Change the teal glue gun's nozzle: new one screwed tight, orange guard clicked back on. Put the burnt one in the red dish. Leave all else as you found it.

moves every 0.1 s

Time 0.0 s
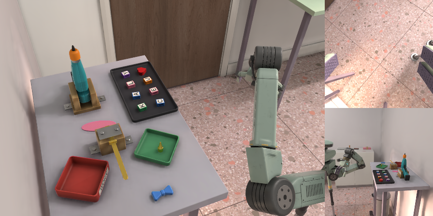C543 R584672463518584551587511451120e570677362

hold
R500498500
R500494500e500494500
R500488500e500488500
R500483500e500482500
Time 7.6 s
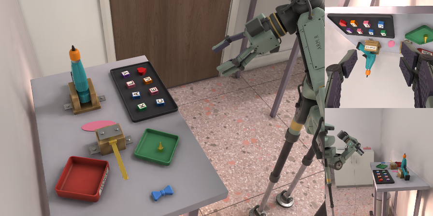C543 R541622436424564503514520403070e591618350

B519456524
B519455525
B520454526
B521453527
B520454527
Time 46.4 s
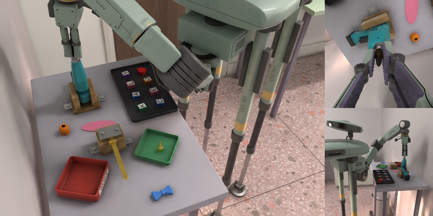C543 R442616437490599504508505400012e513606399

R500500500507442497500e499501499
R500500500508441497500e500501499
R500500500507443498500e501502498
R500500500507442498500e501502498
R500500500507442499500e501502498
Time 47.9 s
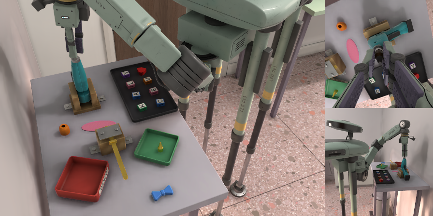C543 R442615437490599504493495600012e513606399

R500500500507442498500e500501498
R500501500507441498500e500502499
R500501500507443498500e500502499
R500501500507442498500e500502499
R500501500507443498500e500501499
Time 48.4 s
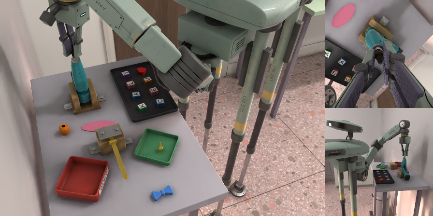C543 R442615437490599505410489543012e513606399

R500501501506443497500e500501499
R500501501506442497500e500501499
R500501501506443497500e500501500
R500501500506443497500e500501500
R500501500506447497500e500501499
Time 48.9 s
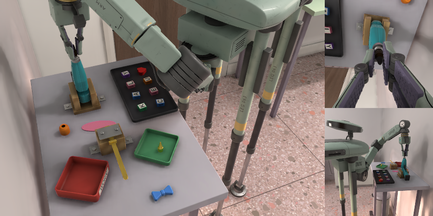C543 R442615437490599505418495443012e513606399

R499501500504466498500
hold
hold
hold
R500496500501500502500e500503498
R500490499501500504500e501503498
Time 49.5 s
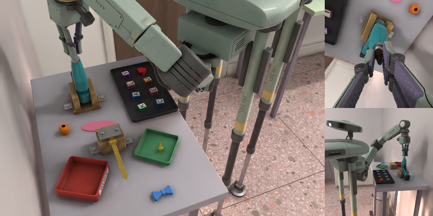C543 R442615437490599506431497427012e513606399

R501485493501500506500
R504486485501500506500
R506494469e519502494
R508504454499500500500e524503493
R509510446498500498500e525503494
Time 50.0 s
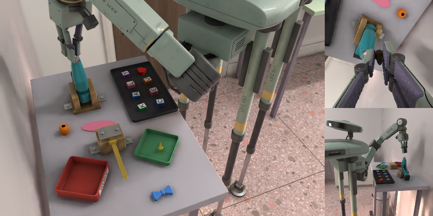C543 R444611425483598507432493427012e521607397

R509511445497500498500e523503495
R510511444497500498500e521503496
R510511445497500498500e517503497
R510513444497500498500e514503497
R509515444497500498500e510504497
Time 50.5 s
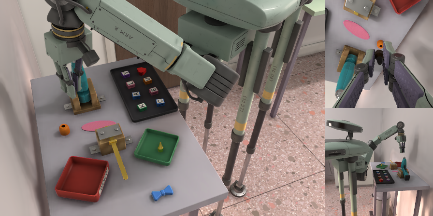C543 R449617396487599503431493428012e530609394

R509519446498500497500
R508524449498500497500
R507532454498499496500
R506540462498499495500
R504546475498500495500
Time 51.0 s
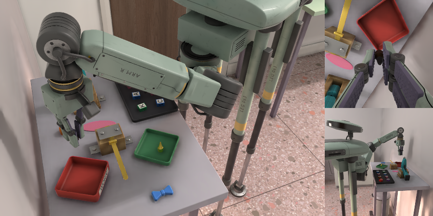C543 R452631371493600501431496428012e532616390

R502549485499500495500
R500541494500500495500
R499529499
R499515500500500498500
R501506500500500499500
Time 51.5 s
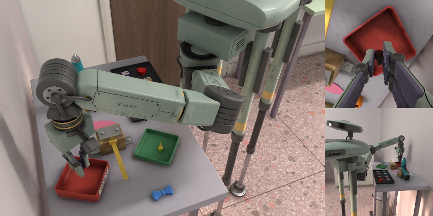C543 R453650367500600500431500428012e534623386

R500500500
hold
R500501500
R500510500
R500519500
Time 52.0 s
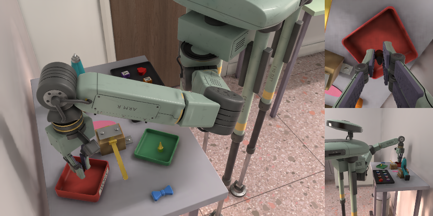C543 R453653367501600500431500428012e534624386

R500522500
R500521500
R500516500e503512495
R500511500e502510496
R500505500e501503499
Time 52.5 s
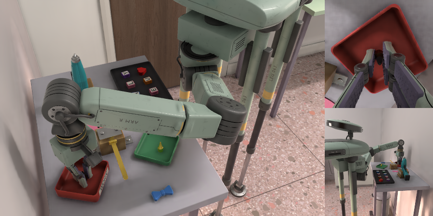C543 R453661367500600500431500428012e536629383

Re501500500
hold
hold
R500501500
R500500500500500500512
hold
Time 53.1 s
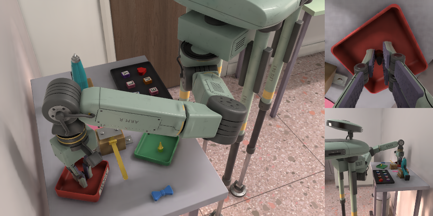C543 R453661367500600500431500428014e536629384

hold
hold
hold
hold
R500490500
R500479500
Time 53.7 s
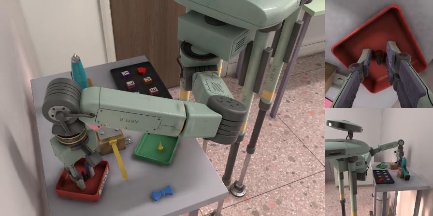C543 R453660367500600500431500428024e536629384

R501468501
R505464503
R518470509502500501500
R531480515503500502500
R541491519503500503500
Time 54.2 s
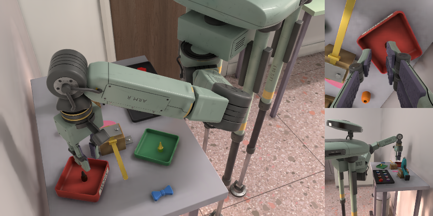C543 R459645371499600502431500428024e540622387

R545497522503500504500
R546501523504500504500e554502513
R546502522504500503500e552502517
R546502523504500503500
R545502523504500503500e548506521
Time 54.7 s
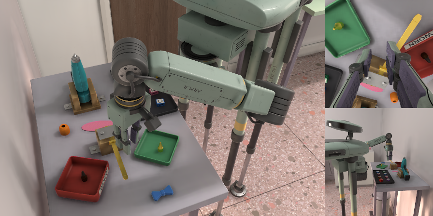C543 R483644382492599507431499428024e567624393

R544504522504500503500e548502526
R540507520504500502500e542507524
R529512514
R516515507502501501500
R506511504
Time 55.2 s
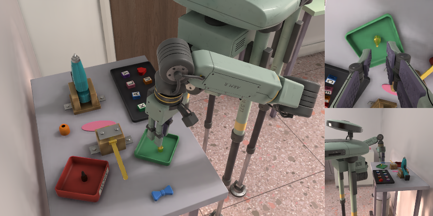C543 R500648390488599511431499428024e586629402

R502505502501500500500
hold
hold
R500506499e503495505
R500513499e505491509
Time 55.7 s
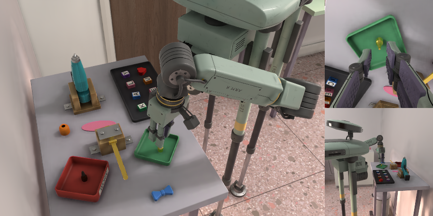C543 R501651390488599512431500428024e587629403

R500517500e507498507
R500519500e505505502
R500518499
R500515500
R500508500
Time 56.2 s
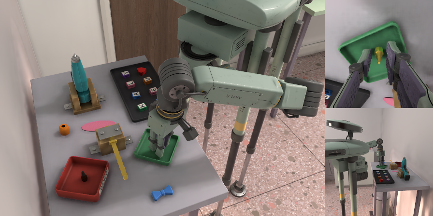C543 R501660390488599512431500428024e590630405

hold
hold
R500500500500500500476
hold
hold
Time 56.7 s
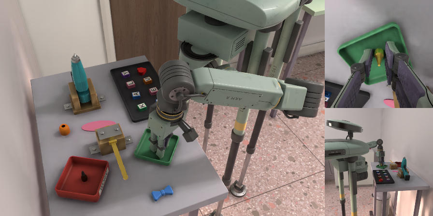C543 R501660390488599512431500428017e590631405

hold
hold
hold
hold
hold
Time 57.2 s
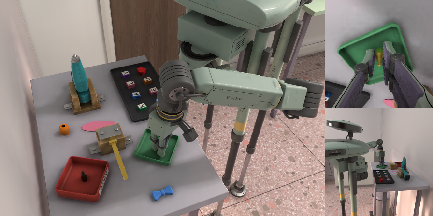C543 R501660390488599512431500428012e590631405

hold
hold
R500490500
R499478501
R495467504500500501500
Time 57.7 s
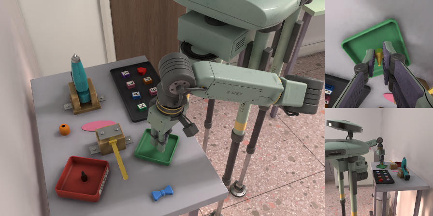C543 R500654390487599512431500428012e589628405

R491460507499500502500
R486456511498500503500e484482497
R482454515498500504500e478489489
R478454518498500504500e473493484
R477456519498499504500e471489486
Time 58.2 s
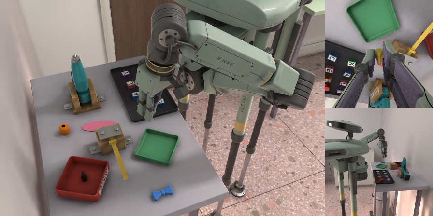C543 R492631397482598508431493428012e580621402

R474458521498499504500e469484490
R471460523499500504500e466482491
R468465525500500503500e465479495
R464469527500500503500e466474501
R462476529e466475504
